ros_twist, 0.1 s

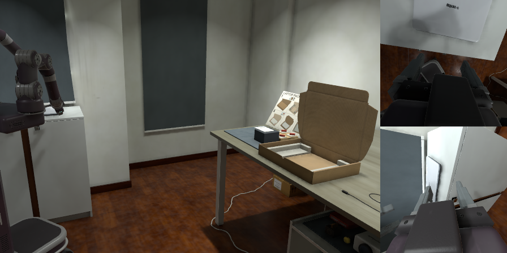R 461 116 190, 59 68 -44, 0 -54 -84, 60. L 391 308 333, 20 24 -95, 77 -64 1, 94. Base. Camera -930 -1646 662, 85 45 -27, 47 -88 1

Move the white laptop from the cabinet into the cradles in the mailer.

right_twist: {linear: {x: -0.073, y: 0.117, z: -0.051}, angular: {x: 0.48, y: -0.11, z: -0.17}}
right_gripper: {position: 0.060}
left_twist: {linear: {x: 0.130, y: 0.146, z: -0.097}, angular: {x: 0.08, y: -0.15, z: 0.08}}
left_gripper: {position: 0.094}
cmd_vel: {linear: {x: 0.000, y: 0.000}, angular: {z: 0.00}}
